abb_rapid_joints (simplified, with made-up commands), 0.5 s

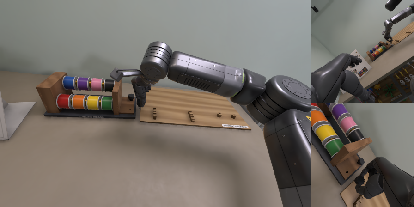R joints 126 40 -95 96 71 -77 52, 639 -184 869, 0 -12 -99, 100 6 0, 13, tips 15 26 124, 15 64 125, 7 45 63, -10 42 56, -22 41 51. L joints 149 108 -37 128 136 -97 22, 200 331 1066, 45 -21 -87, -79 37 -50, 96, tips 15 12 123, 21 -106 124, 4 -106 125, -13 -107 122, -28 -104 102. Torso joints 98. Base. Head -24 20. Camera 239 -37 1173, 71 -39 -59, -39 -91 13
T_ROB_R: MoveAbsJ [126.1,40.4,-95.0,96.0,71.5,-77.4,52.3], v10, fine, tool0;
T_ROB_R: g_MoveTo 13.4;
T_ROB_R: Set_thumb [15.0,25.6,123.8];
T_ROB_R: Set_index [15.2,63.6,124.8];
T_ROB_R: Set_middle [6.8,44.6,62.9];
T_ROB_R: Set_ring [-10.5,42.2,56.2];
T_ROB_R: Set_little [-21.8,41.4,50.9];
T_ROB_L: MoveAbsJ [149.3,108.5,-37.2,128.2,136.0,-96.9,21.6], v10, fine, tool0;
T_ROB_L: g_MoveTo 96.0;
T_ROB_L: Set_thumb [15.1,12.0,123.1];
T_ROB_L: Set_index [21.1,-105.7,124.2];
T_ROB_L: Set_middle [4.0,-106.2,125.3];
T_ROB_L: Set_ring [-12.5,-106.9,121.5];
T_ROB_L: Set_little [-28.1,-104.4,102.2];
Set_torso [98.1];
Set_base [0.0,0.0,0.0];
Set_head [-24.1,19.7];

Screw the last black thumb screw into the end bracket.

T_ROB_R: MoveAbsJ [124.6,34.7,-94.1,92.0,70.7,-77.1,53.4], v80, fine, tool0;
T_ROB_R: g_MoveTo 0.0;
T_ROB_R: Set_thumb [15.2,34.9,121.7];
T_ROB_R: Set_index [17.3,54.0,121.9];
T_ROB_R: Set_middle [6.8,44.6,62.8];
T_ROB_R: Set_ring [-10.7,42.5,55.9];
T_ROB_R: Set_little [-21.3,41.3,50.9];
T_ROB_L: MoveAbsJ [149.3,108.5,-37.2,128.3,136.0,-96.9,21.6], v10, fine, tool0;
Set_base [-0.1,-0.1,0.0];
